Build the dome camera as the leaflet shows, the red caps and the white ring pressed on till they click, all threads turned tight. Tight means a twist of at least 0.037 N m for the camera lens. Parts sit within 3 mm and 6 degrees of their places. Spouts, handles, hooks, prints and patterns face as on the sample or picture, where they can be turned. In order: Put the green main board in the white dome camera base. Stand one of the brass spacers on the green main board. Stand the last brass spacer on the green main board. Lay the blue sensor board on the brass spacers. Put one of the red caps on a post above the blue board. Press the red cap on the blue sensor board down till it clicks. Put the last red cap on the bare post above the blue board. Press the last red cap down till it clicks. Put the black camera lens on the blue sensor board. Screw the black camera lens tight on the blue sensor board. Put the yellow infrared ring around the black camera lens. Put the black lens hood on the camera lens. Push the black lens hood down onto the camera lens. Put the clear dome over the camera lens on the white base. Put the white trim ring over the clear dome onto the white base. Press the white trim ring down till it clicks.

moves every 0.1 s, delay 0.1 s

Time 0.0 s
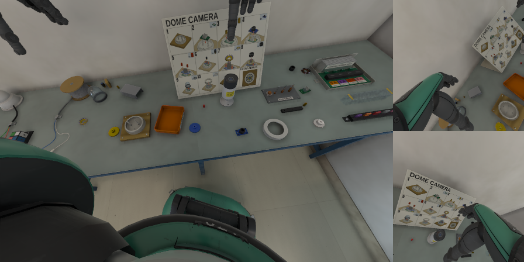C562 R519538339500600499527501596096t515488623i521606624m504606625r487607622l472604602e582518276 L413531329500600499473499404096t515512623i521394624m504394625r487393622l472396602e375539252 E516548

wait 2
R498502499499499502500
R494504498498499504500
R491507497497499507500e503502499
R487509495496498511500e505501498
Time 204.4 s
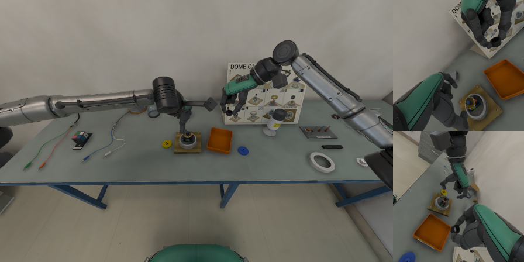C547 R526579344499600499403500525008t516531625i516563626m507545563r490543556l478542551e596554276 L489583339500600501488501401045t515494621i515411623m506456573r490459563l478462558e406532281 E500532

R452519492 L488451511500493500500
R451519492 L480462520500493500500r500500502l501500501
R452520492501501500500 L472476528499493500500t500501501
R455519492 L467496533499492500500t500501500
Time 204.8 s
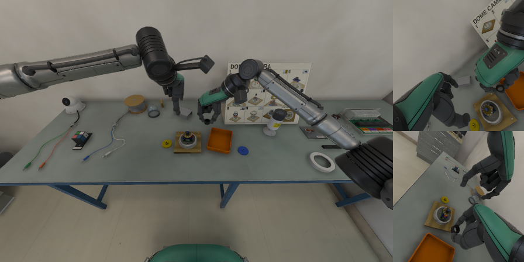C547 R505588341500600499404500526008t516531625i516563626m507545563r490543556l478542551e586559280 L481567347500600501498501400046t515495623i515411624m506456574r490459565l479461559e406525281 E500532

R458517493e479506508 L466511534500492500500r500501501
R468512495 L466519534500492501500e498506499
R480507497 L465521534500492500500e499506500
R491503498 L466520534501493500500
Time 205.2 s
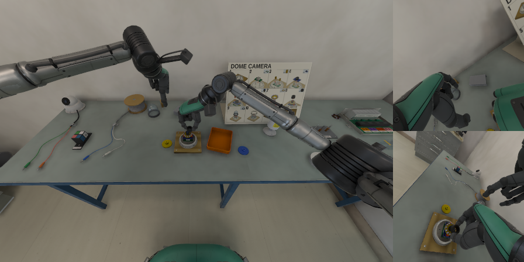C547 R491593338500600499404500527008t516531625i516563626m507545563r490543556l478542551e579561283 L467573362500600500510500401047t515496623i515411624m506456574r490460566l479461559e405528280 E500532

L466522533500493500500
L466520534500493500500
L467520533501493500500
L468520532501494501500
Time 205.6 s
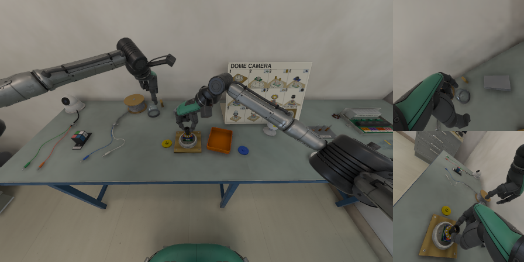C548 R491594338500600500404500527008t516531625i516563626m507545563r490543556l478542551e578561283 L452582376500600499520499402047t515496623i515411624m506456574r490460566l479461559e407532282 E500532

L471519529501495501500
L478514522501497500500
L486509514501498500500
L494503507
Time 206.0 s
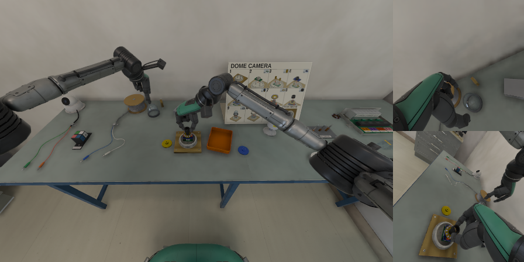C548 R491594338500600500404500527008t516531625i516563626m507545563r490543556l478542551e579561283 L442588386500600499525499403047t515496623i515411624m506456574r490460566l479461559e412535284 E500532

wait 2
L500500499500500500500
hold
R500501500501500501500
R500502501501500502500
